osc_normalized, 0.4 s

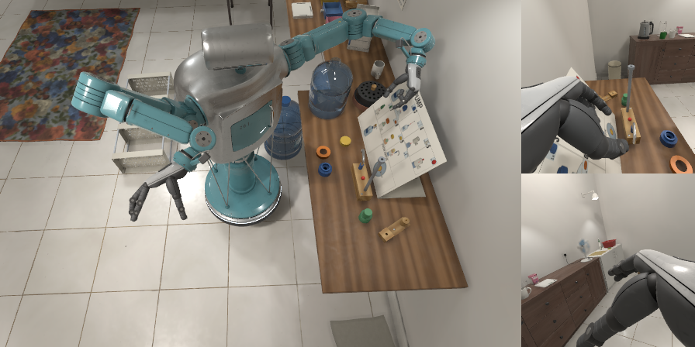R 392 -474 426, 64 -57 -51, -53 -81 24, 96, tips 15 -12 123, 21 106 124, 4 106 125. L 464 408 283, -21 -59 -78, -93 37 -3, 29, tips 15 -16 124, 16 -77 125, 6 -43 74. Base. Camera 806 -463 1153, -41 31 -86, 64 77 -3

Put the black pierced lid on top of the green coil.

[0.000, 0.000, 0.000, 0.000, 0.000, 0.000, -1.00, 0.000, 0.000, 0.000, 0.000, 0.000, 0.000, 0.000, 0.000, 0.000, 0.140, -0.140, 0.094, 0.004, 0.053, -0.054, 0.38, 0.000, 0.000, 0.000, 0.000, 0.000, 0.000, 0.000, 0.000, 0.000, 0.000, 0.000, 0.000]
